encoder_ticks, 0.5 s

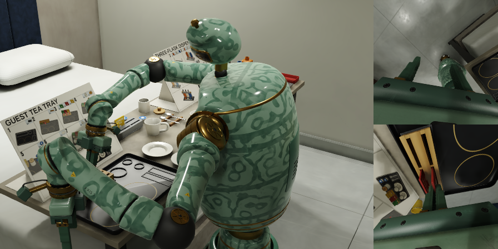R joints 105 0 -102 79 -105 71 162, 513 119 100, 8 30 -95, -97 24 -1, 4. L joints -35 75 68 113 149 -149 93, 329 532 198, 0 0 -100, 38 -93 0, 70. Torso joints 242. Base. Camera -199 1261 903, 28 -85 -44, -95 -31 0
3248,2050,884,2944,854,2858,3892,4,1655,2899,2826,3339,3745,358,3106,70,242,0,0,2048

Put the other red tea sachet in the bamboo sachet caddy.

3239,2040,873,2931,850,2859,3888,0,1655,2899,2826,3339,3745,358,3106,70,242,0,0,2048
